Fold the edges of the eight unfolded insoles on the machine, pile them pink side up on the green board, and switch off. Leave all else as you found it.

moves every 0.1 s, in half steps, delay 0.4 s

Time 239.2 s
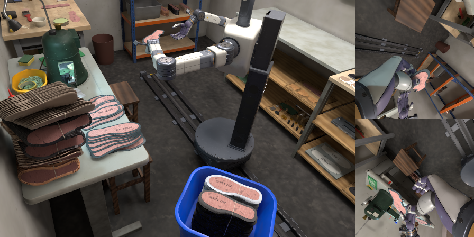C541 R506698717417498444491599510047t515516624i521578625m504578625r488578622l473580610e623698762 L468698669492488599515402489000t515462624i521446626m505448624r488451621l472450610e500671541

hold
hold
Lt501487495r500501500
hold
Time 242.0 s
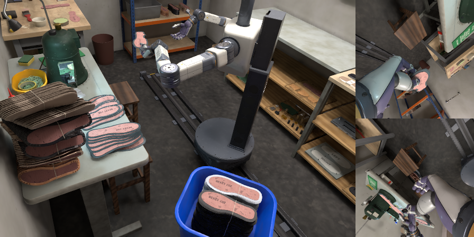C541 R506698717417498444491599510047t515516624i521578625m504577625r488578622l473580610e623697762 L455698651446488583518402498000t515462624i521446626m505448624r488451621l472450610e506677533

L476498375500444500500
L481500373500446500500
L484500376500448500500
L488500375500450500500
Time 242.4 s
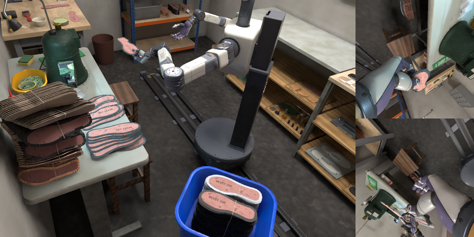C541 R506698717417498444491599510047t515516624i521578625m504577625r488578622l473580610e623698762 L446698624415487552518402505000t515462624i521446626m505448624r488451621l472450610e512677525

L492500372500450500500
L497500370500450500500
L499500370500450500500
L502500374500450500500
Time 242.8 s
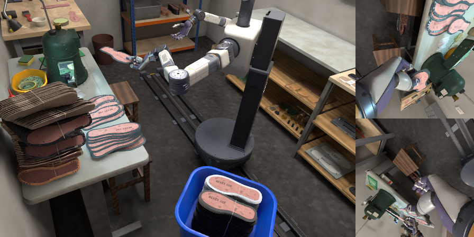C541 R506698717417498444491599510047t515516624i521578625m504578625r488578622l473580610e623698762 L442697601403487522516402511000t515462624i521446626m505448624r488451621l472450610e517676520

L505500375499450502500
L504500379499452502500
L500500377500454500500
L478500393500462500500
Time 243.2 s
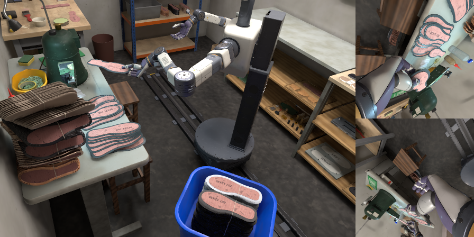C541 R506698717417498444491599510047t515516624i521578625m504577625r488578622l473580610e623698762 L441697574402487489511402516000t515462624i521446626m505448624r488451621l472450610e524674514

L443500414500474500500
L407500438500486500500e467504520
L384500451e455506533
L372498460e448510541
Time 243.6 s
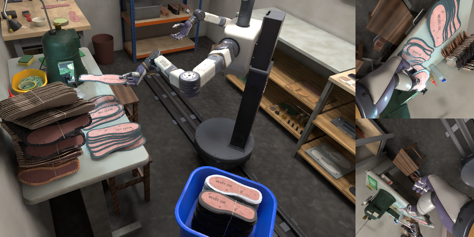C541 R506698717417498444491599510047t515516624i521578625m504578625r488578622l473580610e623698762 L442697548411486458506402519000t515462624i521446626m505448624r488451621l472450610e529671510

L373500462e443512548
L402500472e451510544
L449498489
L487500500
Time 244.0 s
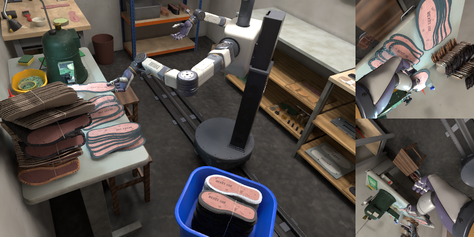C541 R506698717417498444491599511047t515516624i521578625m504577625r488578622l473580610e623698762 L426697533417486446504402519000t515462624i521446626m505448624r488451621l472450610e524672513

hold
hold
hold
hold
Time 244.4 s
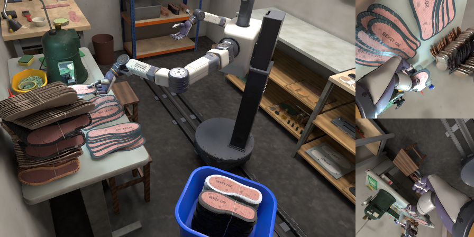C541 R506698717417498444491599510047t515516624i521578625m504578625r488578622l473580610e623698762 L407697527417486446504402519000t515462624i521446626m505448624r488451621l472450610e516674521

L499498502
L499498504
hold
hold
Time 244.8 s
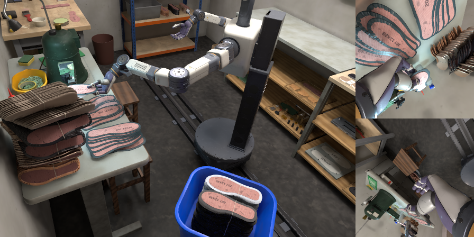C541 R506698717417498444491599510047t515516624i521578625m504578625r488578622l473580610e623698762 L407697527417486447504402519000t515462624i521446626m505448624r488451621l472450610e516674521

hold
Lt501487495r500502499
hold
hold
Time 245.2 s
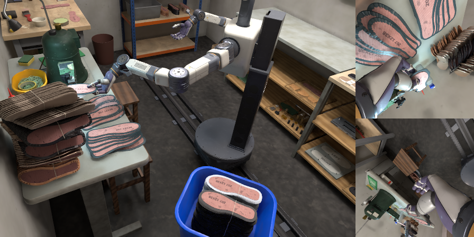C541 R506698717417498444491599510047t515516624i521578625m504578625r488578622l473580610e623698762 L407697528416486447504402519000t515462624i521446626m505448624r488451621l472450610e516674521

hold
hold
L478502507500506500500
L456502516499512502500
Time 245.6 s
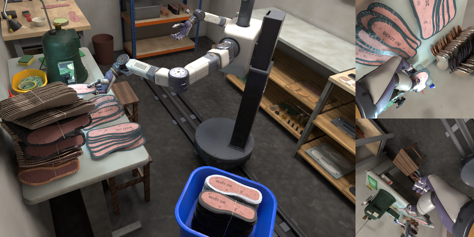C541 R506698717417498444491599510047t515516624i521578625m504578625r488578622l473580610e623698762 L407697528417486447504402519000t515462624i521446626m505448624r487451621l472450610e516674521

L442502522499516502500
L445502523497516501500
L466500513
L487500506500504500500
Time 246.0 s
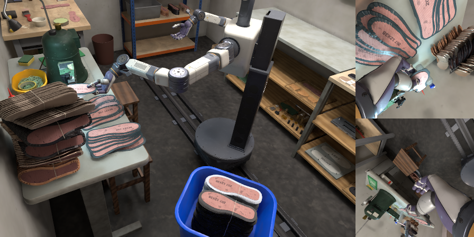C541 R506698717417498444491599510047t515516624i521578625m504577625r488578622l473580610e623698762 L406697528416486448504402519000t515462624i521446626m505448624r487451621l472450610e515674521

hold
hold
hold
hold
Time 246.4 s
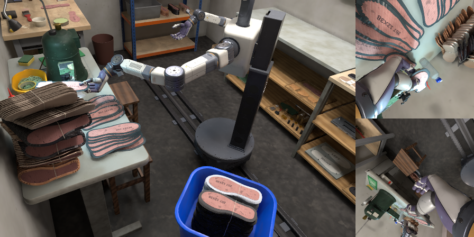C541 R506698717417498444491599510047t515516624i521578625m504578625r488578622l473580610e623698762 L396698532412485456507402520000t515462624i521446626m505448624r487451621l472450610e511676527

hold
L501500498
hold
hold
